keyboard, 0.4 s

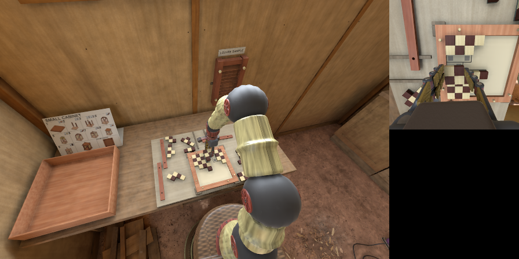R 108 886 529, 1 100 0, 29 0 -96, 54. Base. Camera 969, 0 77 63, 100 0 0

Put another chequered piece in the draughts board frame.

> a1 f7 s2 e2 x9
